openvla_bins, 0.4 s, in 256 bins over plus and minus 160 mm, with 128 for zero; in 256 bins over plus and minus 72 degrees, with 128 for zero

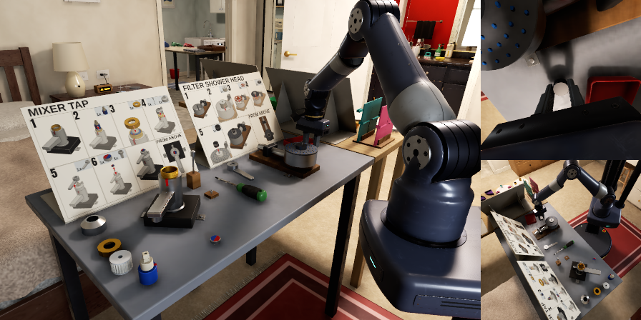R 256 -37 1198, -1 92 40, -72 -29 63, 29. Base. Camera 1271, 1 -92 -40

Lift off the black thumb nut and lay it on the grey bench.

129 137 132 128 128 129 46 128 128 128
